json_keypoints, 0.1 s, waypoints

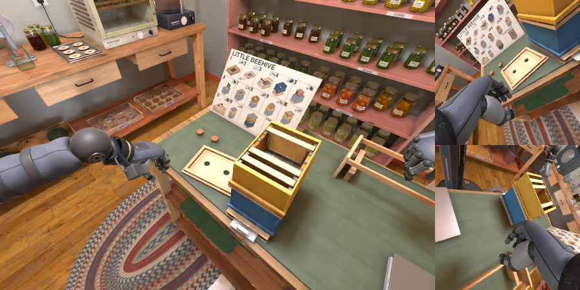R 341 -507 1039, 6 -22 -97, 16 96 -21, 13, tips 15 27 124, 15 67 125, 7 43 74, -10 40 66, -21 39 60. L 501 128 935, 0 0 -100, -71 71 0, 24, tips 15 -27 124, 21 -66 125, 4 -66 125, -12 -67 122, -28 -68 109. Base. Camera 130 -9 1421, 69 -8 -72, -12 -99 0
{"right": {"points": [334.5, -480.5, 1155.7, 338.6, -523.5, 1042.6, 344.1, -491.3, 1035.4], "thumb": [15.3, 26.8, 124.0], "index": [15.5, 67.3, 125.5], "middle": [6.6, 43.3, 74.2], "ring": [-9.9, 39.8, 65.7], "little": [-21.1, 39.2, 59.6]}, "left": {"points": [500.4, 127.9, 1054.6, 485.2, 143.3, 934.5, 516.0, 112.5, 934.6], "thumb": [14.7, -27.3, 124.4], "index": [21.2, -65.9, 125.1], "middle": [3.6, -65.9, 125.0], "ring": [-12.4, -66.9, 121.7], "little": [-28.0, -68.3, 109.2]}, "base": [0.0, 0.0, 0.000]}

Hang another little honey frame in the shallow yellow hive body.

{"right": {"points": [329.9, -560.7, 1118.4, 314.4, -610.1, 1008.9, 327.3, -581.6, 999.1], "thumb": [15.4, 26.6, 124.0], "index": [15.4, 66.3, 125.4], "middle": [6.6, 43.4, 74.4], "ring": [-10.0, 40.7, 64.8], "little": [-21.6, 39.5, 59.5]}, "left": {"points": [499.0, 128.6, 1054.2, 485.4, 143.5, 934.0, 516.0, 112.9, 934.5], "thumb": [14.7, -27.6, 124.4], "ring": [-12.4, -66.6, 121.7], "little": [-27.9, -67.8, 109.2]}}
